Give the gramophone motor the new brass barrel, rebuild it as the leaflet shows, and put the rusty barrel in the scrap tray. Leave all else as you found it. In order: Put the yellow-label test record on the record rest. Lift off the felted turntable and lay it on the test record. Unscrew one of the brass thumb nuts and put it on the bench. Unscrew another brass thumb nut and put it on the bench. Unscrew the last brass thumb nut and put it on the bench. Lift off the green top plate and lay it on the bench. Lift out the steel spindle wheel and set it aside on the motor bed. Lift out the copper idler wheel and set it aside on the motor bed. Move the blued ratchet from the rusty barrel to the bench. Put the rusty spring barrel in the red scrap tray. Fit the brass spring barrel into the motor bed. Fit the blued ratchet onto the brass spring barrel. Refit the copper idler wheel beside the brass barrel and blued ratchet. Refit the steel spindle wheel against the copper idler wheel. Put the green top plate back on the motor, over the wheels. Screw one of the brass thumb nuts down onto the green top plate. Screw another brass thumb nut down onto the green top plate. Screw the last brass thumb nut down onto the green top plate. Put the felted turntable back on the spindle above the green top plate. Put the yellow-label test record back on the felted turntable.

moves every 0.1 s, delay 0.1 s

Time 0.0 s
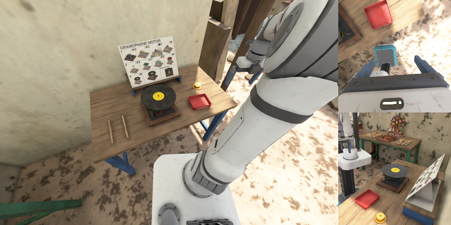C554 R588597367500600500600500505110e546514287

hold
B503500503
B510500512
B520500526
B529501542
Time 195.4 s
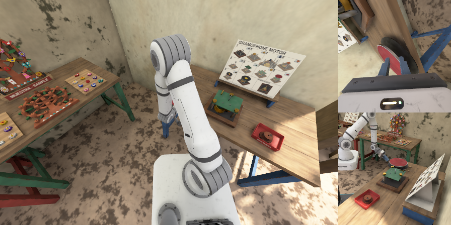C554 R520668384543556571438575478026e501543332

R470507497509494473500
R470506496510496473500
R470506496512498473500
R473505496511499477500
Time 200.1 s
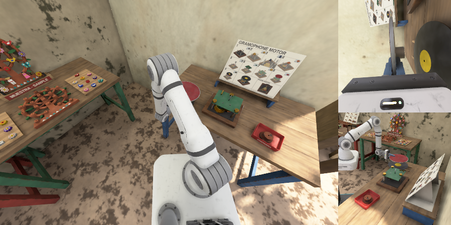C554 R526653402561500579500600500008e494562345

R556481487501509499500
R555481487501509499500
R555481487502509498500
R555481487502509498500
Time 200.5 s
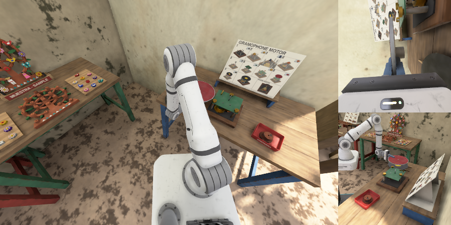C554 R546647398569500572500600500008e509555346

R555481487501509499500
R555481486501509499500
R555481486502509498500
R555481487502509498500
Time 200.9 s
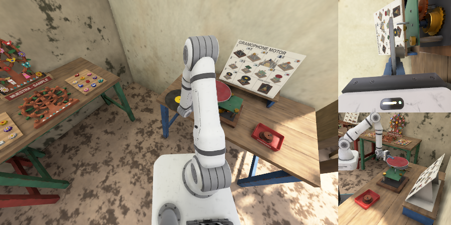C554 R569640393578500563500600500008e525548345

R554482487501509499500
R549488487501508499500
R540494489501506498500
R523498494501504498500
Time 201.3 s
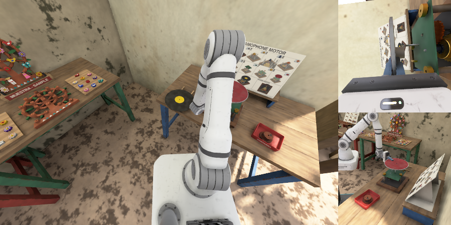C554 R591634388585499553500600501008e540543341

R508498498
hold
hold
hold
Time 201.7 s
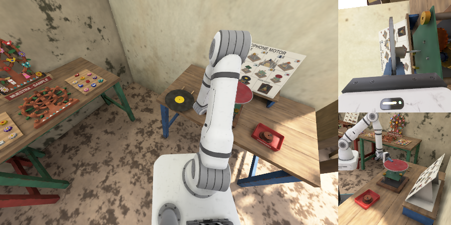C554 R597634386587499550501600501008e544543341

hold
hold
R499497500
hold
hold
